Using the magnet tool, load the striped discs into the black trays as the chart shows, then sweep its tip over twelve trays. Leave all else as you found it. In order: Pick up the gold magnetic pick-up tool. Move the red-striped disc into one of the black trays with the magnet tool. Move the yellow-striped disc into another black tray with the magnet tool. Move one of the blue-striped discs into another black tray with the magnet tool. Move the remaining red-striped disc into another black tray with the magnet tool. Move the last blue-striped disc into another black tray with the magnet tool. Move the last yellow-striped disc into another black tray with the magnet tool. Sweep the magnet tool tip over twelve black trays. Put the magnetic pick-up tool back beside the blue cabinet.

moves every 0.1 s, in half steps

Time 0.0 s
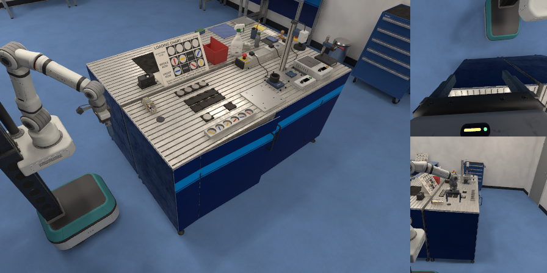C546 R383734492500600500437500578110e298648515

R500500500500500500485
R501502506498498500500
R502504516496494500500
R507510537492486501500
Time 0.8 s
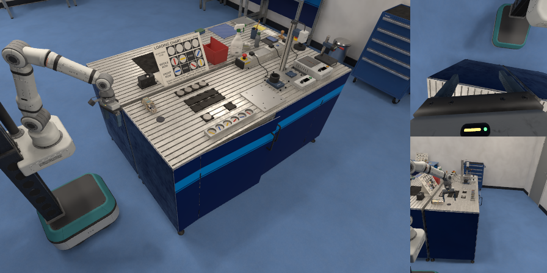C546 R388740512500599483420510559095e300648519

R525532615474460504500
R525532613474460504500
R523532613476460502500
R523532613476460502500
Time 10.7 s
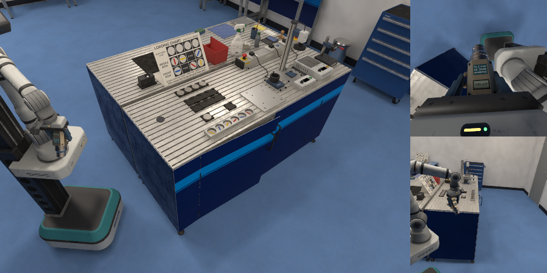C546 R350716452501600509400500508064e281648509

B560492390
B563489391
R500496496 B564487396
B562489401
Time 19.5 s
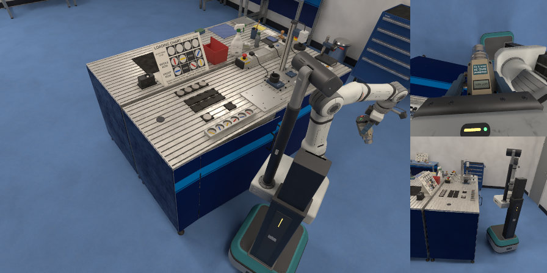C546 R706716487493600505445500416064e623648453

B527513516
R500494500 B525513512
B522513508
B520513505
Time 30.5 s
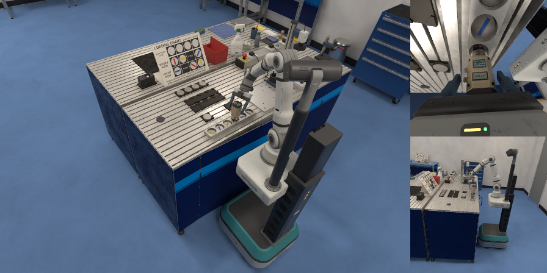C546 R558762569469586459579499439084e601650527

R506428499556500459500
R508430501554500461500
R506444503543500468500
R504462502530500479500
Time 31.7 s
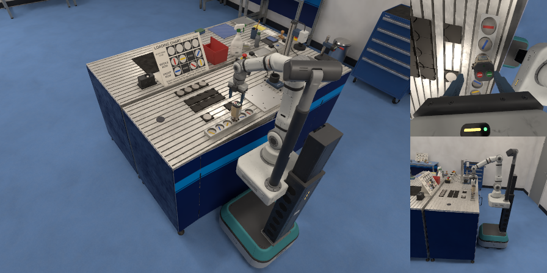C546 R557745573500600500580500439070e606646505

R483516512
R494522503
R500516500
R500504500
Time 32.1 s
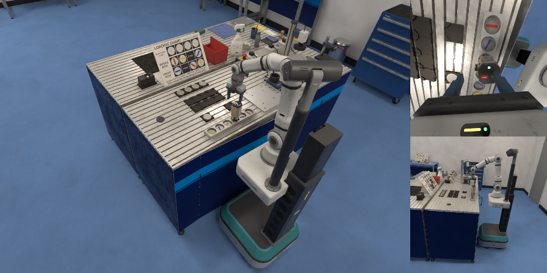C546 R555749574500600500580500439070e604646508

R502488498
R507476495
R522480484
R533496475
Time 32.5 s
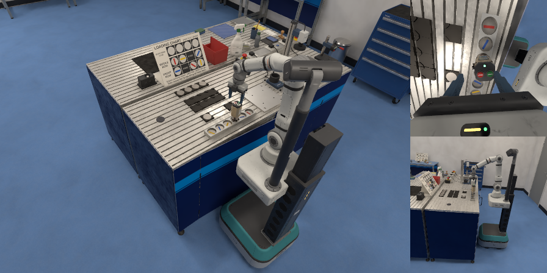C546 R558746572500600500580500439070e606646505

R526526480
R513550491
R502554498
R500540500500500498460
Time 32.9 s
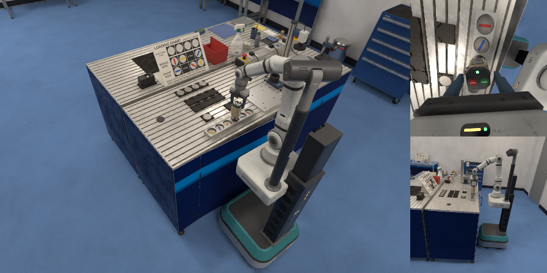C546 R560754570500600500580500439070e606646505

R500520498500500500460
R500508498500500500460
R502502500500500500460
R502500500500500500490
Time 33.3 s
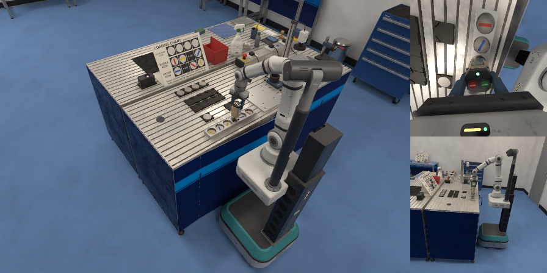C546 R560756570500600500580500439054e605646507

R502500500500500500490
R502498500500500498490
R502488500
R500474500
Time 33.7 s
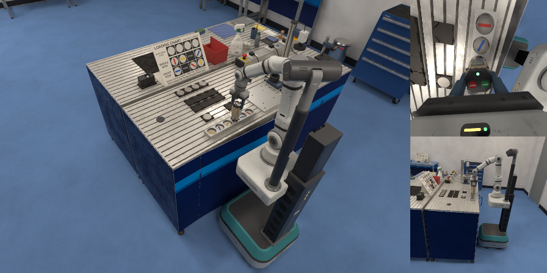C546 R561756570501600499580499439054e605646507

R496450504502502500500
R487434507502508502500
R470436517502522502500
R449458531500536500500
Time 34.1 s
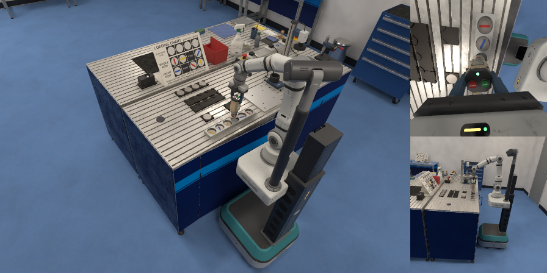C546 R557745572500600500573500431054e607646504

R423482547500554500500
R406494557500566502500
R400498563500572502500
R398498563500574500500
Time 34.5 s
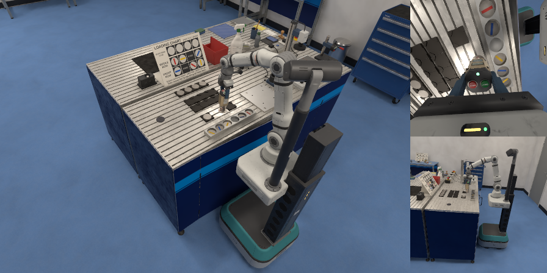C546 R537745585500600499533499406054e595649518

R395498564500576500500
R393496564502576500500
R395496564502574500500
R398498563500574502500
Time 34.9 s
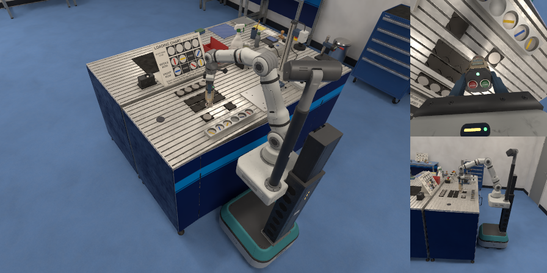C546 R515745598501600500480500402054e578658532

R398498563500576502500
R398498563500576502500
R400496561502572500500
R406496557502568500500
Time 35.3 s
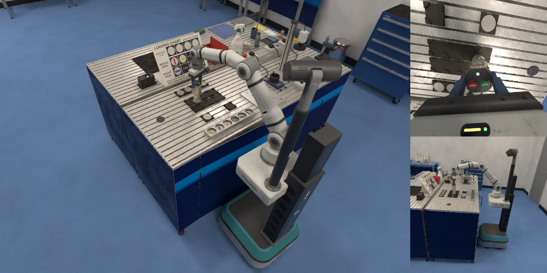C546 R494746612501600499432500426054e562673546

R425496547502554502500
R445498533502540502500
R472502517502524502500
R489508507
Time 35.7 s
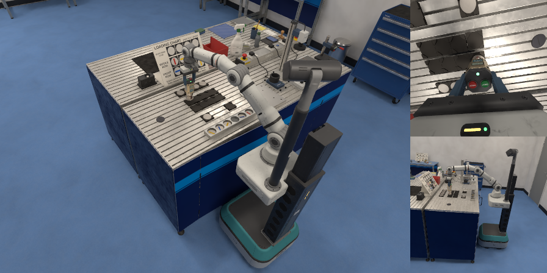C546 R484749618500600500416500446054e552688554

R500514502
R502514500500500500500
R502510498
R502504498
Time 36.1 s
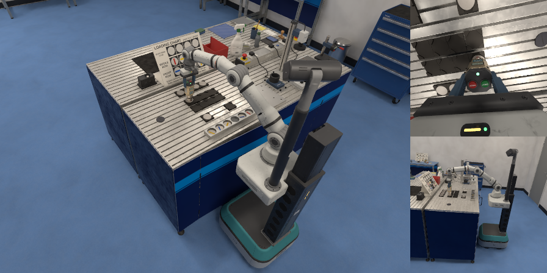C546 R484753618500600500416500446054e551689554

hold
hold
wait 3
R502488496
hold
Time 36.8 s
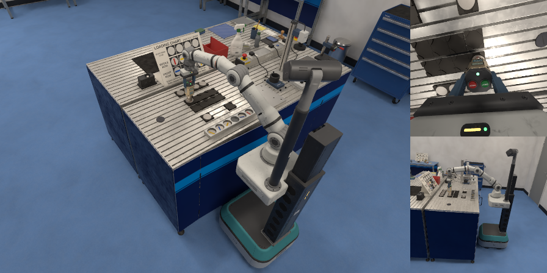C546 R484753618500600500416500446054e552689554

hold
R502492498
hold
hold
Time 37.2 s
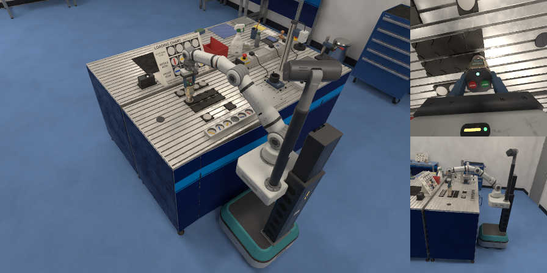C546 R484753618500600500416500446054e552688554

hold
R506490499
R510490501
R508492501
R504496498
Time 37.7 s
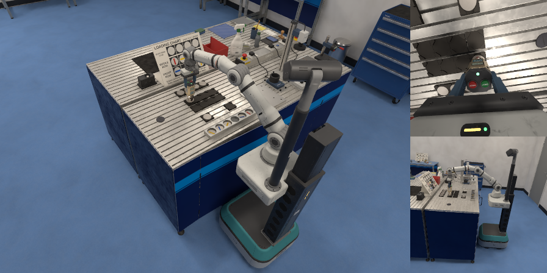C546 R485753618500600500416500446054e552688554

R500502498
R502504498
R502504498
R502502498
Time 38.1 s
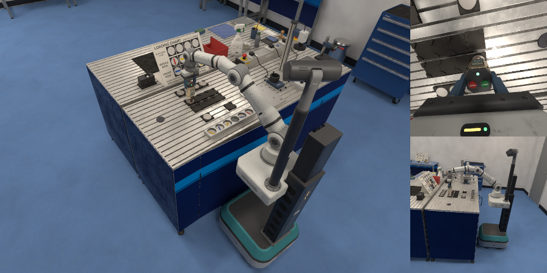C546 R485755618500600500416500446054e552688554

hold
hold
hold
R502496498
hold
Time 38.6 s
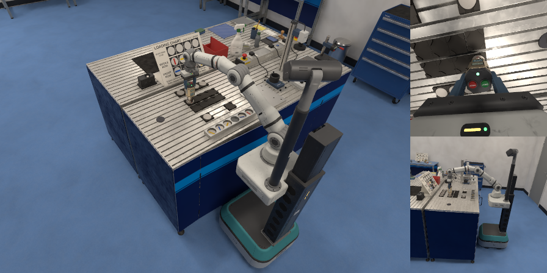C546 R485756618500600500416500446054e552688554

R502498498
hold
hold
R500492500
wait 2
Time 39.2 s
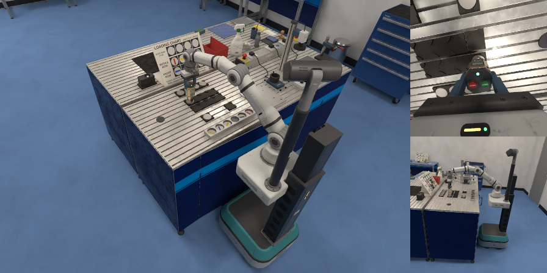C546 R485756618500600500416500446054e552688554

R502492498
hold
hold
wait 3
R500498498500500500516
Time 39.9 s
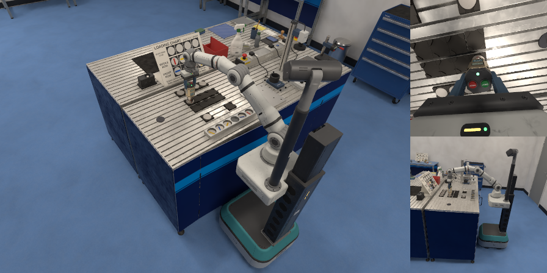C546 R485756618500600500416500446054e552688554

hold
hold
hold
hold
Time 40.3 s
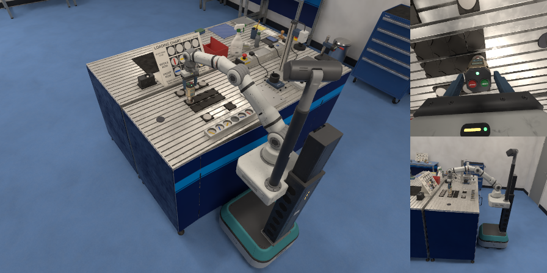C546 R485756618500600500416500446070e552688554

hold
R502488498
R502468498
R497452494
